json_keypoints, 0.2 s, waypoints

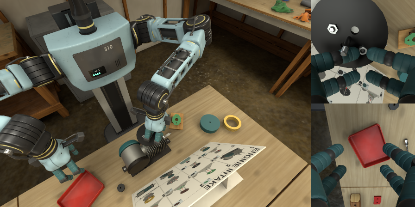R 411 -264 216, 0 0 -100, 100 0 0, 54, tips 18 -35 131, 19 35 131, -19 34 131, -19 -35 131. L 460 38 182, 0 1 -100, -60 80 1, 7, tips 19 12 109, 19 -12 109, -19 -11 109, -19 11 109. Base. Camera 706 -87 723, -54 28 -79, 54 84 -7
{"right": {"points": [410.5, -264.7, 336.0, 374.1, -264.2, 215.9, 447.7, -264.0, 216.1], "thumb": [18.3, -34.9, 131.0], "index": [18.6, 34.9, 131.1], "middle": [-18.6, 34.5, 131.2], "ring": [-18.6, -34.7, 131.1]}, "left": {"points": [460.9, 37.1, 302.1, 452.2, 48.7, 182.2, 468.5, 26.8, 182.0], "thumb": [18.6, 11.6, 108.7], "index": [18.6, -11.9, 109.0], "middle": [-18.6, -11.5, 108.9], "ring": [-18.6, 11.5, 109.0]}, "base": [0.0, 0.0, 0.000]}

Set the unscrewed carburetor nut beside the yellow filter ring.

{"right": {"points": [411.1, -264.3, 336.3, 373.9, -263.4, 216.3, 447.8, -263.9, 216.2], "thumb": [18.3, -35.1, 131.0], "index": [18.6, 35.3, 131.2], "middle": [-18.6, 34.9, 131.2], "ring": [-18.6, -35.1, 131.2]}, "left": {"points": [461.8, 36.0, 302.1, 455.3, 48.4, 182.2, 468.5, 23.7, 182.1], "thumb": [18.6, 12.1, 108.9], "index": [18.6, -12.5, 109.1], "middle": [-18.6, -11.7, 109.0], "ring": [-18.6, 11.7, 109.2]}, "base": [0.7, 0.1, 0.001]}
